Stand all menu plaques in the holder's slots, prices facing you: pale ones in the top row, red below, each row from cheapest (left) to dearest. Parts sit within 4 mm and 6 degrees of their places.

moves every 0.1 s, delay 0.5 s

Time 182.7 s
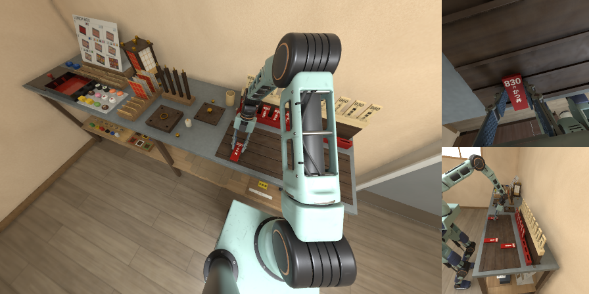C558 R526670356487594469593500462041e539538321

R550486503515502493500
R552487504514502493500
R553488505514503493500
R553488506514503493500
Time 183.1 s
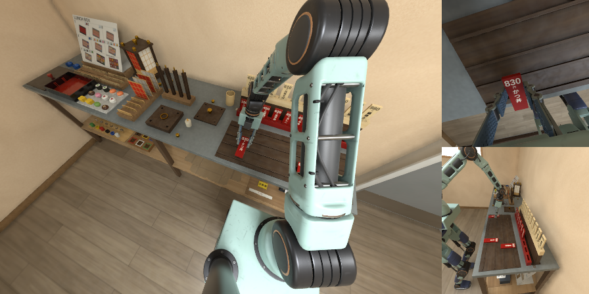C558 R536657357495599489592500461041e540521308

R552489506514503492500
R553490505514502492500
R553490505514502493500
R553490506514503493500
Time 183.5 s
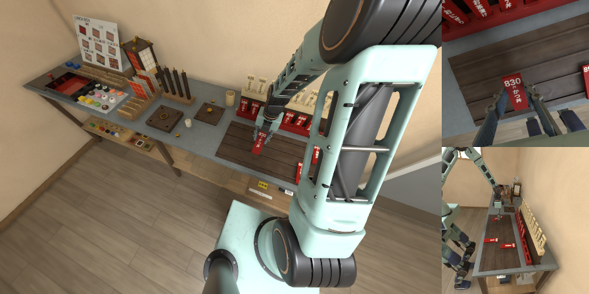C558 R559651358506599511591500458041e545513297

R553491506514503492500
R553492506514502492500
R553493504514501492500
R553493503514501492500
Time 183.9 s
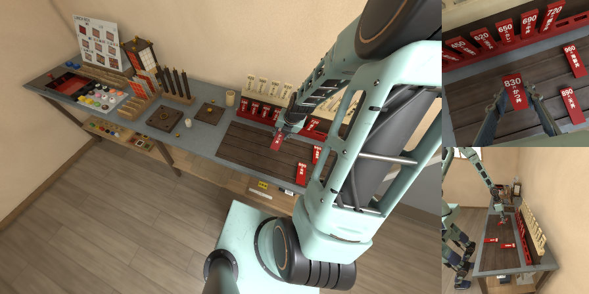C558 R579647360516594529589499455041e549510293

R553494502515501492500
R552495501515500492500
R550496504516498492500
R544497508517497492500
